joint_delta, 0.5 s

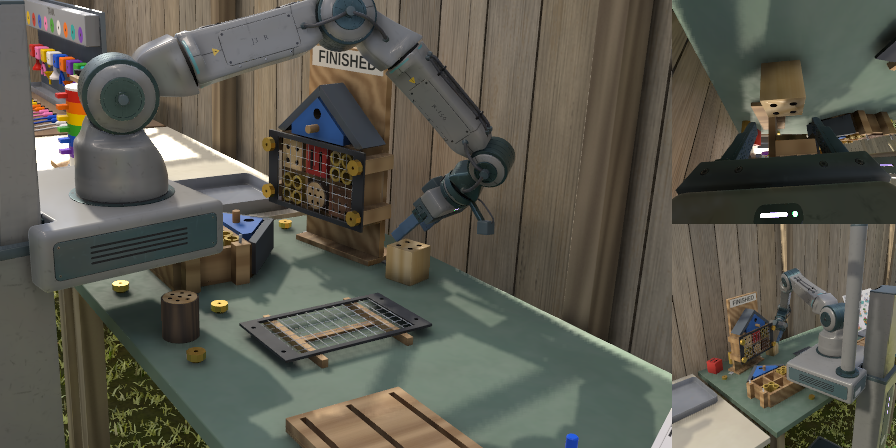R joints 20 67 -17 74 49 82 24, 574 -157 102, -9 70 -71, -99 -14 -1, 78. Torso joints 608. Base. Camera -557 -1234 597, 63 72 -30, 76 -65 3

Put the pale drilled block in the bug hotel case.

R500521507500505480489500
